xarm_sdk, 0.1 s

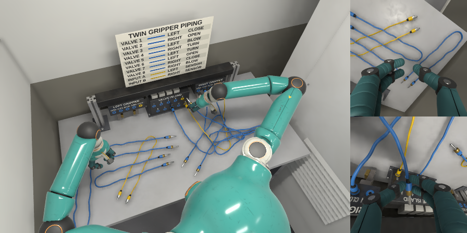R 463 -339 140, 51 1 -86, -1 100 0, 6, tips 0 -13 145, 12 9 146, -12 12 146. L 503 174 201, 1 0 -100, -1 100 0, 15, tips 0 17 146, 12 -16 146, -12 -15 147. Base. Camera 18 294 1128, 39 -43 -82, -72 -69 2
right.set_servo_cartesian([463.4, -339.3, 140.1, 179.8, 30.5, -179.3])
right.set_gripper_position(41)
right.move_thumb(0.0, -12.8, 144.8)
right.move_index(11.5, 8.7, 146.2)
right.move_middle(-11.5, 12.1, 146.4)
left.set_servo_cartesian([502.8, 174.4, 201.0, 179.8, 0.3, -179.7])
left.set_gripper_position(103)
left.move_thumb(0.0, 16.8, 145.8)
left.move_index(11.5, -15.7, 146.3)
left.move_middle(-11.5, -15.5, 146.5)
base.move(0.0, 0.0, 0.0)

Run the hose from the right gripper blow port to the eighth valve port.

right.set_servo_cartesian([491.6, -310.8, 118.6, 180.1, 25.0, -179.6])
right.set_gripper_position(0)
right.move_thumb(0.0, 0.0, 139.5)
right.move_index(11.5, -1.3, 141.9)
right.move_middle(-11.5, 1.5, 142.3)
left.set_servo_cartesian([503.0, 174.4, 200.7, 179.8, 0.3, -179.7])
left.move_thumb(0.0, 16.6, 145.3)
left.move_index(11.5, -16.3, 146.7)
left.move_middle(-11.5, -15.8, 146.3)
base.move(0.1, -0.1, 0.0)
